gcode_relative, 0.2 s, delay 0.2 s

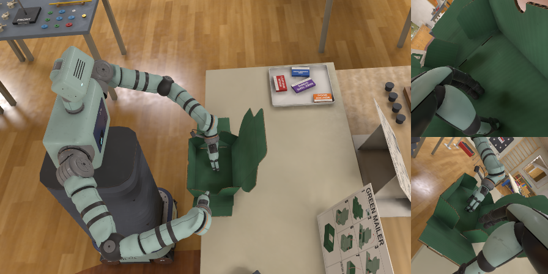R 501 -296 171, 2 15 -99, 13 98 15, 81, tips 13 -10 103, 18 87 105, 4 87 105. L 521 -3 15, 0 0 -100, -22 98 0, 43, tips 13 -12 105, 18 -67 105, 4 -67 105. Base. Camera 660 -950 1519, -10 59 -80, 99 2 -11

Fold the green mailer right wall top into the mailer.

T1 G91 G1 X4.7 Y-21.5 Z-36.1 A0.9 B-0.1 C0.9 S80.6
T2 G91 G1 X0.0 Y0.0 Z0.0 A0.0 B0.0 C0.0 S27.9
